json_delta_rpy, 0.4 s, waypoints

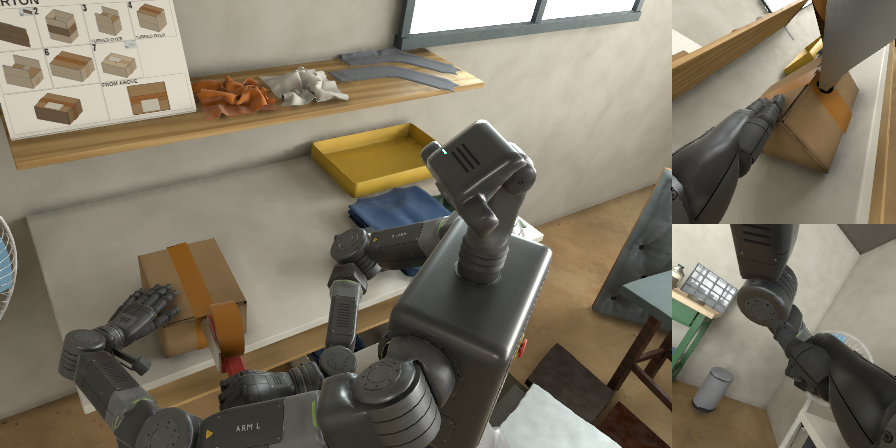R 290 238 921, 41 64 -65, 44 49 76, 0, tips 68 93 80, 22 44 72, 5 40 70, -11 41 71, -29 48 81. L 589 108 848, 9 -44 -89, -18 88 -45, 29, tips 55 -104 74, 27 -143 97, 4 -153 102, -17 -144 98, -40 -123 85. Base. Camera -81 680 1805, 34 -72 -60, -86 -49 10

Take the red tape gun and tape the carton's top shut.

{"right": {"position": {"x": 3.5, "y": 2.0, "z": 16.0}, "rotation": {"roll": 0.1, "pitch": 0.5, "yaw": 0.1}, "thumb": {"thumb_x": -4.6, "thumb_y": 2.8, "thumb_z": 0.1}, "index": {"index_x": -0.1, "index_y": 0.1, "index_z": -2.8}, "middle": {"middle_x": 0.0, "middle_y": 1.3, "middle_z": -4.8}, "ring": {"ring_x": -0.5, "ring_y": 1.6, "ring_z": -4.4}, "little": {"little_x": 0.2, "little_y": -0.5, "little_z": -2.8}}, "left": {"position": {"x": -2.0, "y": 1.2, "z": -5.7}, "rotation": {"roll": 1.3, "pitch": 0.4, "yaw": -0.4}, "grip": 0.27, "thumb": {"thumb_x": -0.5, "thumb_y": -0.4, "thumb_z": 0.1}, "index": {"index_x": 0.5, "index_y": 2.6, "index_z": 2.8}, "middle": {"middle_x": 1.3, "middle_y": 5.4, "middle_z": 5.2}, "ring": {"ring_x": 0.1, "ring_y": 1.7, "ring_z": 0.7}, "little": {"little_x": 0.0, "little_y": 0.1, "little_z": 0.1}}, "base": {"forward": -0.1, "left": -0.1, "turn_left": 0.0}}
